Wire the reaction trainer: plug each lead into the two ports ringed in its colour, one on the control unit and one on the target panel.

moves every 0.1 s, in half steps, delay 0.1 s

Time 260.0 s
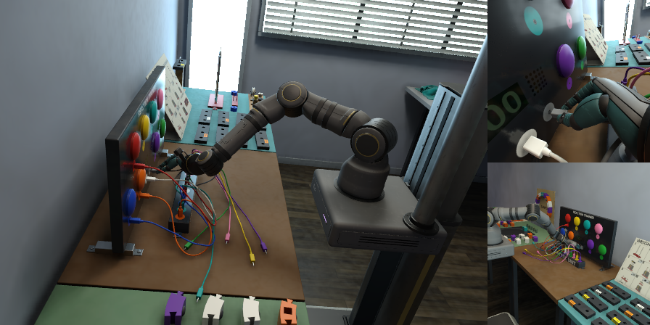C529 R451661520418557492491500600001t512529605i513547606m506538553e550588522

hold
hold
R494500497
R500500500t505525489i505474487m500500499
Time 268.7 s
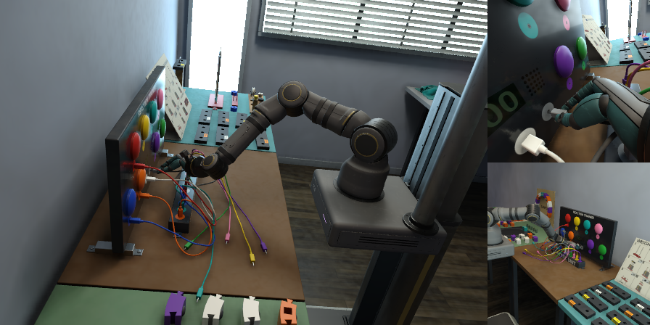C529 R452661520414550491489500599002t514528605i513548606m506538554e550589523

R501506506
R497504506
R493500503
R492500500i501491497m500499501
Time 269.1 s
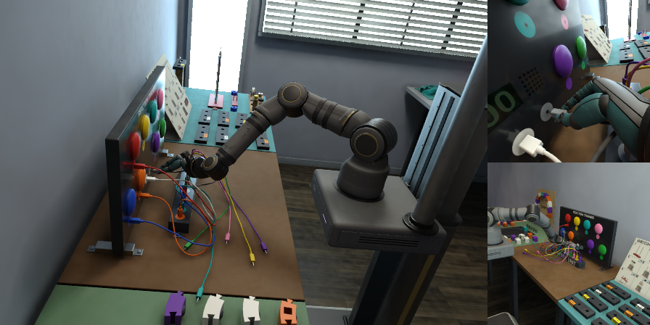C529 R452662520413549491489500599002t514528605i513548606m506538554e550590523

R492500499
hold
R494500497t501510497i502490497
Rt501512496i502488496m500501499
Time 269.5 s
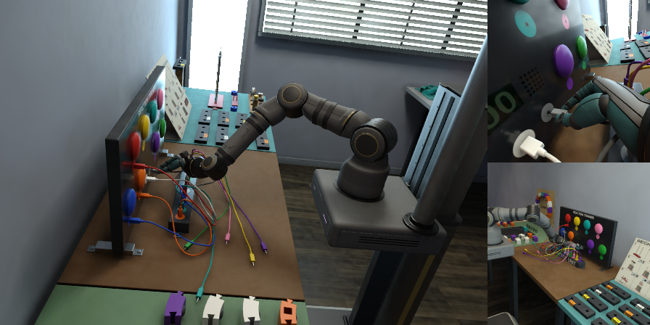C529 R451662520413549491489500599002t514528605i513548606m506537555e550590523

Rt501513496i502487496
Rt501513496i502485495m500501498
R496500499t501514495i503484494
Rt501515495
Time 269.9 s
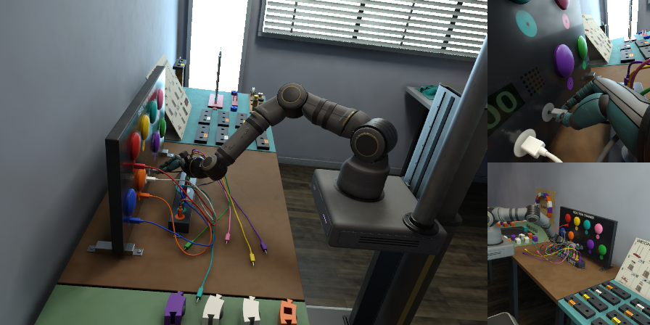C529 R451662520413549491489500599002t514529605i513548607m506538554e550590523

Rt502518494i504481492
R494500497t503527488i505473486
R493500495t504530486i506470484
R491500492
